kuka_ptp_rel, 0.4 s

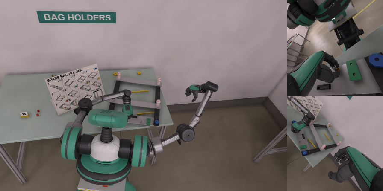R joints 129 66 -51 55 90 -116 -36, 475 -522 355, 0 1 -100, 83 56 1, 45, tips 15 17 124, 21 76 125, 4 76 125, -13 77 122, -28 79 109. L joints 106 1 -91 61 126 -100 -103, 467 -79 32, -1 1 -100, 97 25 -1, 9, tips 15 -35 124, 24 -60 125, 7 -59 125, -10 -43 56, -22 -42 51. Torso joints 131. Base. Camera -580 -136 1401, 70 -4 -72, 6 -99 11

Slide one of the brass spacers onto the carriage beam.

R: PTP_REL {A1 0.01, A2 -0.08, A3 -0.03, A4 -0.16, A5 -0.06, A6 0.03, A7 -0.09}
L: PTP_REL {A1 -0.40, A2 -0.17, A3 -0.11, A4 -0.37, A5 -0.33, A6 0.11, A7 -0.33}
L: GRIP(0.0)
